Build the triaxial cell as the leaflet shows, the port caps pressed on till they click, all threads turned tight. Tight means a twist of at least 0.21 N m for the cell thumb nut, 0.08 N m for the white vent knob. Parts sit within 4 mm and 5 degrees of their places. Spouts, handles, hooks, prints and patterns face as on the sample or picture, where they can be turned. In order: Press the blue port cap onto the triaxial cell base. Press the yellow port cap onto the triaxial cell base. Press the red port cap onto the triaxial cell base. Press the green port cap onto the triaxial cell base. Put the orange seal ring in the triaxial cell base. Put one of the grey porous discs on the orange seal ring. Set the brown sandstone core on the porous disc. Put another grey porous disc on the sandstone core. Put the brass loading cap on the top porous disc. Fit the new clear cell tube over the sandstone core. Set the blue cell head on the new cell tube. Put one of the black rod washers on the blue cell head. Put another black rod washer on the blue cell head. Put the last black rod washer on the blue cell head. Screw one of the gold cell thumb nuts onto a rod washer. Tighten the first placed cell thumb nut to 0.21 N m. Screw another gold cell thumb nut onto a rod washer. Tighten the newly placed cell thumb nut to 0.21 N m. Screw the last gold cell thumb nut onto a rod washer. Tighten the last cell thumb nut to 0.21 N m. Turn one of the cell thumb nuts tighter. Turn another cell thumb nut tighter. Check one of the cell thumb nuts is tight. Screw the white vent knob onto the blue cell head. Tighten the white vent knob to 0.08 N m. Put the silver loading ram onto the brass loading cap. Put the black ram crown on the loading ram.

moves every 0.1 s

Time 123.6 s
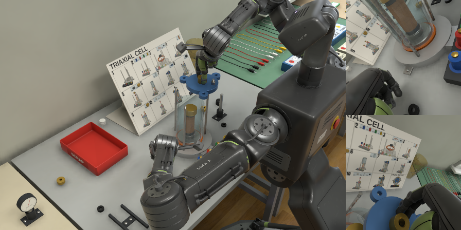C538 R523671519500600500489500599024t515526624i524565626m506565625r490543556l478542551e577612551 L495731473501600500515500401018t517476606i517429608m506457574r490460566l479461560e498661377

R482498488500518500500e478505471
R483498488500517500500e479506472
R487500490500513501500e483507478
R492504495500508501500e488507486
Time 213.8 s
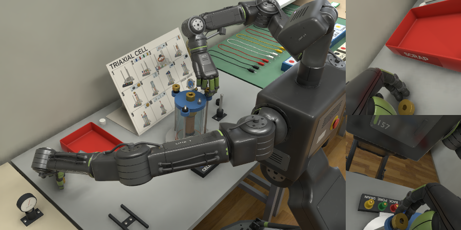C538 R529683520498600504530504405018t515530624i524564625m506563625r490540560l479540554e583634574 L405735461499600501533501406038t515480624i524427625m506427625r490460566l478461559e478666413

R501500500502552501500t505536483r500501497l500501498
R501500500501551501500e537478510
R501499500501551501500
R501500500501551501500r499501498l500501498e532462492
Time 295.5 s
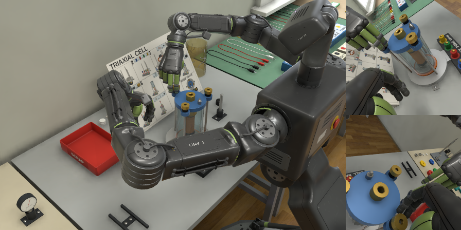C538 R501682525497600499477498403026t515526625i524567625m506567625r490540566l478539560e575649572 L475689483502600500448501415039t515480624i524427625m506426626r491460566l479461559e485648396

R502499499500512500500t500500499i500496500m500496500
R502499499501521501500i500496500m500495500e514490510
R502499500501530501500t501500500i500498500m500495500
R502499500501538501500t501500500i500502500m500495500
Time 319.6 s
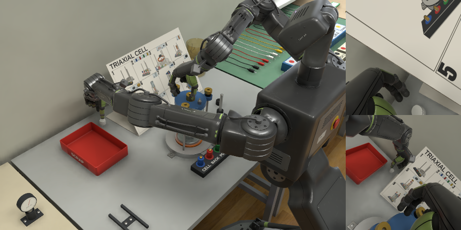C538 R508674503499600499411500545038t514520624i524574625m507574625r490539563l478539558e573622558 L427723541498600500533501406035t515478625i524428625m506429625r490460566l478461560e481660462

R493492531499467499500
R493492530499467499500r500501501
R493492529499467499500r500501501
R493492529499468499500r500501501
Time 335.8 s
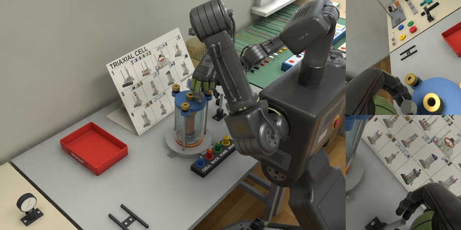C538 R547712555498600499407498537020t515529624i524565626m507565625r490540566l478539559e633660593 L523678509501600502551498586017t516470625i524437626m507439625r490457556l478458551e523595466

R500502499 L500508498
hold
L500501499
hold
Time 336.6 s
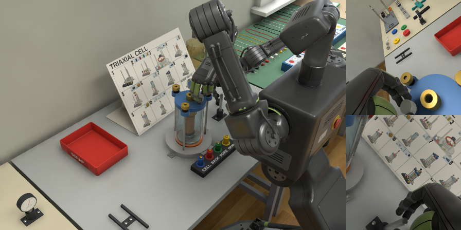C538 R547713555498600499407498537020t515529624i524565626m507565625r490540566l478539559e633661593 L523680509501600502562498578017t516469624i524437626m506439625r490457556l478458551e523596466

L499500499500530499500t502479493
L499501498500541499500
L499501498500549499500e476503477
L499500499500553499500
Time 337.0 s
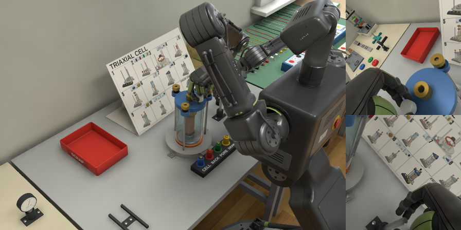C538 R547713555497600499407498537020t515529624i524565626m507565625r490540566l478539559e633660593 L523680509502600500597498526016t516469624i524437626m506439625r490457556l478458551e517595459

L498501499500553499500
L499501500500553500500
L499500500500553500500
L499500500500554499500e463525454
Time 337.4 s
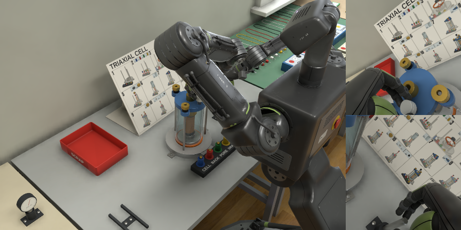C538 R547713555497600499407498537020t515529624i524565626m507565625r490540566l478539559e633661593 L522680509501600498586498449016t515470624i524438626m506439625r490457556l478458551e503600443

L499501500499553499500
L499501500500551500500
L500501500500550500500e474538461
L500501500500547499500
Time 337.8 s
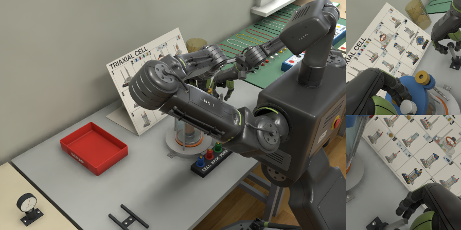C538 R546713555498600499407498537020t515529624i524565626m507565625r490540566l478539559e633661593 L522680509500600498527498404016t516470624i524438626m506439625r490457556l478458551e490615424

L500500500499544499500
L500500501500543499500e479544492
L500500501500545499500e476554503
L500500500500546499500e480553514
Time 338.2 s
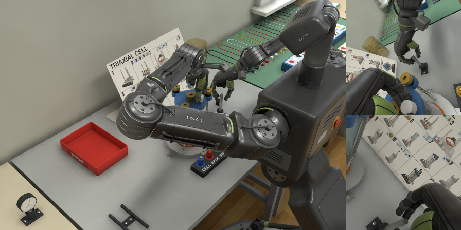C538 R546713555498600499407498537020t515529624i524565626m507565625r490540566l478539559e633661593 L522680509499600498463498407016t516470625i524438626m506440625r490457556l478458551e481633420

L500500500500548499500
L500501500499550500500t501479493i497512496m500506498
L501501500499552500500
L501501500500553499500
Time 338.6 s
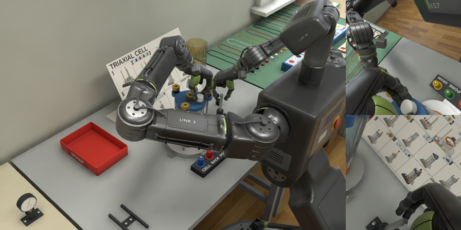C538 R547713555498600499407498537020t515529624i524565626m507565625r490540566l478539559e633661593 L522680510497600499410497457017t517470625i523437626m506440625r490457556l478458551e477646432

L500501499500553499500e502510545
L501501499500553500500
L501501499499554500500t499480493i498514495m500507497e510498548
L501501499499554500500
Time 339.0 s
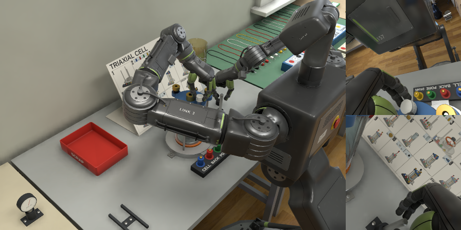C538 R546713555498600499407498537020t515529624i524565626m507565625r490540566l478539559e633660593 L523680510498600501406498534017t516469624i524437626m506439625r490457556l478458551e479648451

L501501499500554501500e515492541
L501501499500553501500e517478532
L501501499499545500500e518469524
L500500499499536500500e516470516
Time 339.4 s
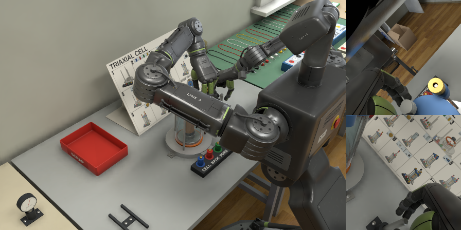C538 R547713555498600499407498537020t515529624i524565626m507565625r490540566l478539559e633661593 L523680509499600502451498587016t515469624i524437626m506439625r490457556l478458551e485640465

L500500499499521500500
L500501499500508501500e504493503
hold
hold
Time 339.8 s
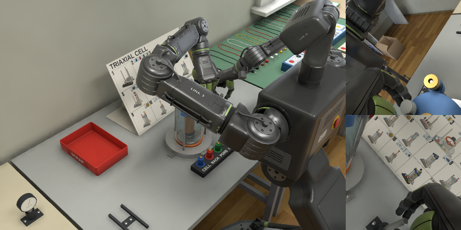C538 R547713555498600499407498537020t515529624i524565626m507565625r490540566l478539559e633660593 L523681509499600502463497593016t515469624i524437626m506439625r490457556l478458551e488635467

L500499499
hold
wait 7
L500500499500499500500t501489497i499507498m500504499
L500501499500497500500t501500500i500501500m500501500e501494498
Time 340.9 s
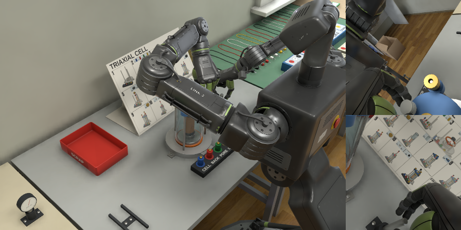C538 R547713555498600499407498537020t515529624i524565626m507565625r490540566l478539559e633660593 L523680509499600502463498593017t514469624i524437626m506439625r490457556l478458551e488635467

L500500499500493499500t500502500i500498500m500498500e502489495
L500500499500488499500t500504500i500496500m500496500
L499500499500479499500t500504500i499495500m500495500
L499498499501470500500e492498481
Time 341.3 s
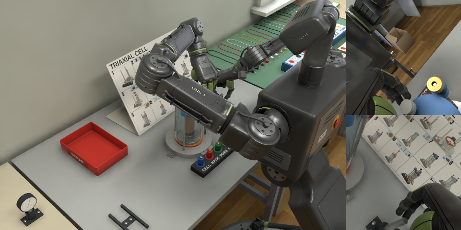C538 R547713555498600499407498537020t515529624i524565626m507565625r490540566l478539559e633661593 L523681509500600502445498584024t514473624i524433626m506435625r490457556l478458551e487633464

L498498498501459500500r500501502l500501501
L498498498500451500500
L498499498500448500500
L499498499501448500500t501502500r500500501l501500501e491496455
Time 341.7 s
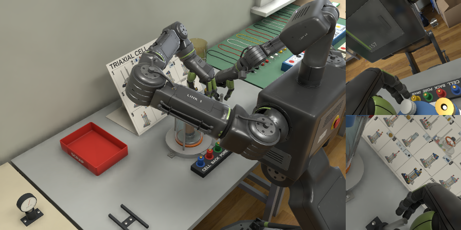C538 R546713555498600499407498537020t515529624i524565626m507565625r490540566l478539559e633661593 L522680510499600501405498530027t514474624i523431626m506433625r490458557l478459552e482633449

L500498499501448500500r500500501l501500501
L501499498501448500500r500500502l501501503e500489453
L501499498501448500500i500501499r500502503l500501504
L501498499501449501500t500499500r500502504l500501503e510481460
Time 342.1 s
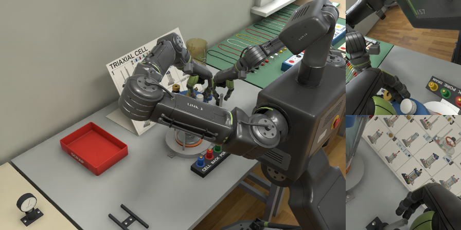C538 R546713555498600499407498537020t515529624i524565626m507565625r490540566l478539559e633660593 L521680510498600501412499453028t515475624i523432626m506433625r490458560l479460554e482628429

L501499499500450501500r500502504
L501499500501452501500l500500502e522467475
L501499500501455501500r500500502l500500503
L502498500501458500500r500500502l500500502e538451494
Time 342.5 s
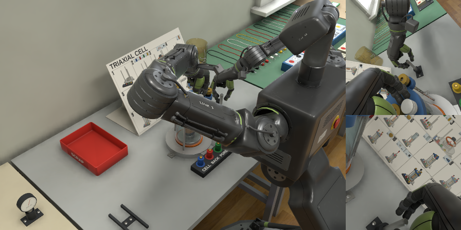C538 R546713555498600499407498537020t515529624i524565626m507565625r490540566l478539559e633660593 L521680509498600500464499407027t515474624i523432625m506433625r490460564l478460557e491614418

L502499500501460500500l501500502
L501499500500461501500r500500502e563441514
L501499499500461501500
L500499499500460501500e564461524
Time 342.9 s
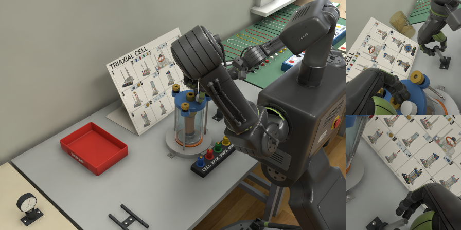C538 R547713555498600499407498537020t515529624i524565626m507565625r490540566l478539559e633660593 L522679510498600499521500402027t515474624i523432625m506433625r490460566l479461559e517590423

L499499500501460501500m500499500e539480523
L499499500501461501500e518492523
L499498500501457500500e505498529
L500498501501451500500e496503538
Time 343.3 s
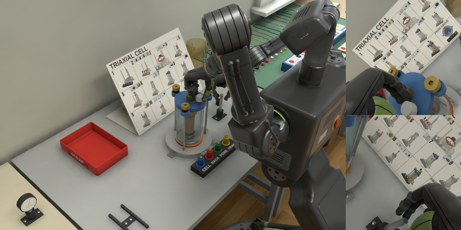C538 R547713555498600499407498537020t515529624i524565626m507565625r490540566l478539559e633660593 L522679509499600498574500433027t515474624i523432625m506432625r490460566l479461559e528585434

L501499501501449501500e489509544
L501499501501448501500e483515547
L501499500501448501500e478521547
L500500499501448500500e475527544
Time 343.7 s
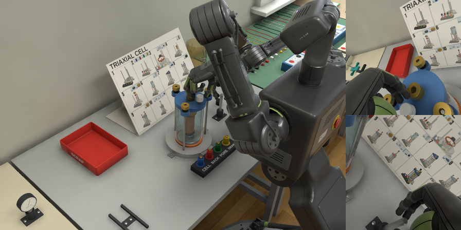C538 R547713555497600499407498537020t515529624i524565626m507565625r490540566l478539559e633660593 L522679510499600499600501504028t515474624i523432625m506432625r490460566l479461559e521591454

L500500499500448500500e486523537
L500500498499449500500
L500500498500455501500
L500499498500464501500
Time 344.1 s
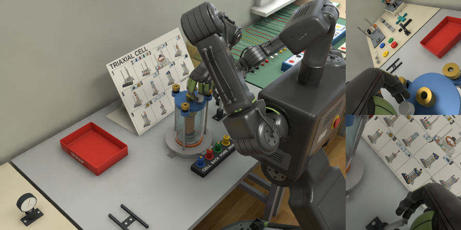C538 R547713555498600499407498537020t515529624i524565626m507565625r490540566l478539559e633660593 L522679510501600499570500571028t515474624i523432625m506432625r490460566l479461559e519598466

L500499498500479500500
L499500498500492500500
hold
hold
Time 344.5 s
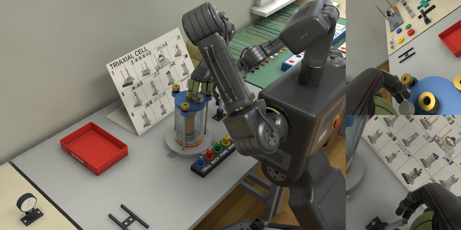C538 R546713555498600499407498537020t515529624i524565626m507565625r490540566l478539559e633660593 L522679510501600499555501584028t515474624i523432625m506432625r490460566l479461559e519599468

L501499498501502499500t500496500i500503500m500503500
L501499497501504499500t500495500i500504500m500505500
L500499497500507500500t500495500i500504500m500505500
L500499498500512500500t500496500i500504500m500505500
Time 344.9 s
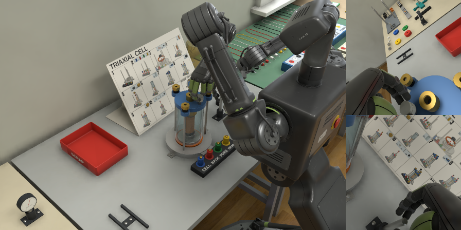C538 R547713555498600499407498537020t515529624i524565626m507565625r490540566l478539559e633660593 L522679510501600499559500580021t515471624i523436625m506435626r490460566l479461559e519598467

L500499499500521499500t500501500i500504500m500499500
L500499499500530498500i500505500
L500500499500540498500t500494499i500501500m500504499e492496483
L501500499500548498500t501486496i499503498m500508497r500499498l500500498
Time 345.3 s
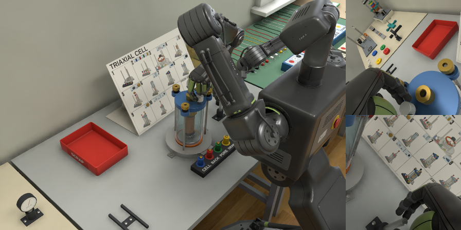C538 R547713555498600499407498537020t515529624i524565626m507565625r490540566l478539559e633660593 L522680510502600498588499547020t515471625i524439626m506435626r490460566l479461559e516597462

L502499499499551498500t501483495i499506497m499509497r500500497
L501499498499552498500t501483494i499508497m499510496l501500497
L501499498500552498500t500482494m499511496r500500497e471510461
L500499498500551498500t499481494i499508498r500500497l501500498
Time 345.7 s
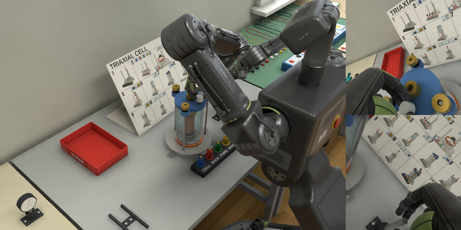C538 R547713555498600499407498537020t515529624i524565626m507565625r490540566l478539559e633660593 L523680510502600495595497470016t517469624i524439625m506437625r490460563l479460556e505600448

L500498498500551497500r500500497l500500498
L500499498499551497500r500500497l500500498e465532455
L500499498500549498500
L500499498500548498500r500499497l500499498
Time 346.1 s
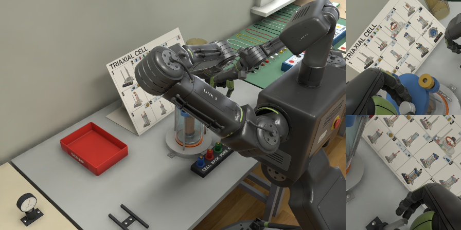C538 R547713555498600499407498537020t515529624i524565626m507565625r490540566l478539559e633661593 L523680509500600494548495412016t517469624i524440625m505437625r491460560l479460554e491612430

L500499498499546497500
L500499498499545497500e479541483
L500499499499545497500t498481493r499499498l500499498e477550495
L499499499499546497500
